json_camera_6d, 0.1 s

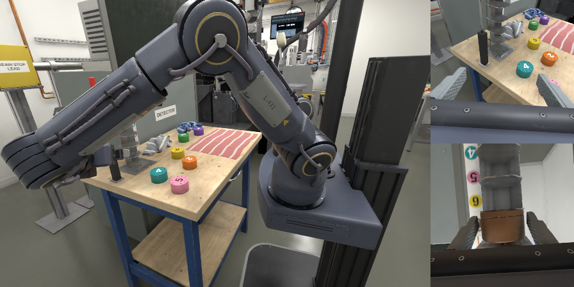R -351 -192 783, -81 25 54, -45 35 -82, 74. L -297 33 523, -14 3 99, 99 -9 15, 110. Base. Camera 1247, -3 -93 -37
{"right": {"position": [-0.351, -0.192, 0.783], "rotation": [0.392, 0.904, 0.170, -0.446, 0.348, -0.825], "gripper": 0.074}, "left": {"position": [-0.297, 0.033, 0.523], "rotation": [-0.091, -0.996, 0.019, 0.986, -0.087, 0.146], "gripper": 0.110}, "base": [0.000, 0.000, 0.000]}

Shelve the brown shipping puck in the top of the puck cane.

{"right": {"position": [-0.329, -0.190, 0.773], "rotation": [0.392, 0.904, 0.172, -0.443, 0.349, -0.826], "gripper": 0.074}, "left": {"position": [-0.297, 0.032, 0.523], "rotation": [-0.090, -0.996, 0.020, 0.986, -0.087, 0.146], "gripper": 0.110}, "base": [0.000, 0.000, 0.000]}
